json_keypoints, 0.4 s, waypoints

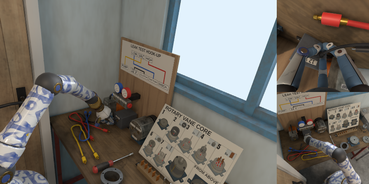R 698 126 837, 56 -10 -82, 14 99 -2, 0, tips 0 -6 148, 5 3 149, -5 3 149. Base. Camera -35 -638 1536, 72 56 -41, 65 -75 10
{"arm": {"points": [630.2, 137.3, 935.9, 696.2, 115.7, 837.5, 699.0, 135.5, 837.1], "thumb": [0.0, -6.1, 147.6], "index": [5.2, 2.8, 149.0], "middle": [-5.0, 3.1, 149.3]}, "base": [0.0, 0.0, 0.000]}

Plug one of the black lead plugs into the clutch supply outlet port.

{"arm": {"points": [636.8, 123.2, 935.5, 694.2, 102.6, 830.9, 695.8, 135.2, 830.4], "thumb": [0.0, 8.9, 139.7], "index": [-14.8, -8.2, 136.0], "middle": [15.5, -8.8, 135.3]}}
